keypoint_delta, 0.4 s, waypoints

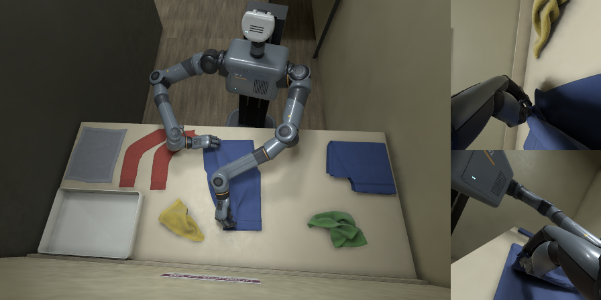R -96 1144 526, 59 79 18, 81 -58 -12, 0, tips 17 42 121, 25 58 125, 6 59 125, -13 52 121. L -17 1151 122, 54 76 -37, 45 11 88, 0, tips 17 -43 121, 25 -58 125, 6 -58 124, -13 -53 121. Base. Camera 1196, -3 92 39, 100 4 0

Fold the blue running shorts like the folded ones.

R496506500t504529484i498478490m500487494r500499500 L496504498t504472485i498521491m500509496r500500500 B500500500
